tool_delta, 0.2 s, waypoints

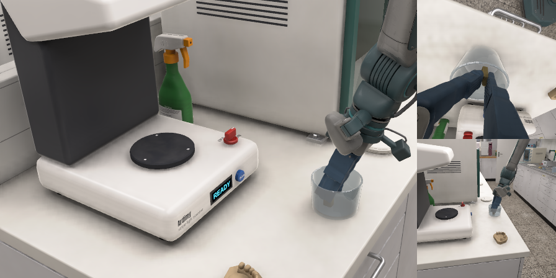R 177 543 790, -34 93 11, -57 -10 -82, 8. Camera 581, -3 48 88, 100 6 0

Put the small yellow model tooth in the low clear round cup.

R500499500500500500515
